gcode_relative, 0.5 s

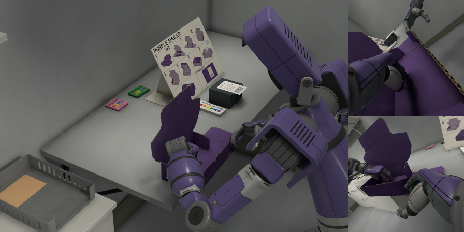R 355 -176 44, -3 86 -50, 100 5 3, 61, tips 15 9 124, 21 85 125, 4 85 125, -13 86 121. L 480 16 17, 16 -13 -98, -12 98 -15, 0, tips 11 -44 122, 22 -47 124, 3 -53 125, -13 -51 122. Base. Camera -322 1396 1273, 45 -71 -54, -85 -53 0

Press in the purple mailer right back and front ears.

T1 G91 G1 X46.2 Y38.6 Z1.9 A6.4 B1.1 C0.2 S58.9
T1 M100 (thumb) 0.3 2.5 0.0
T1 M100 (index) -0.2 -3.1 0.2
T1 M100 (middle) 0.0 -0.3 0.5
T1 M100 (ring) 0.0 -2.3 0.4
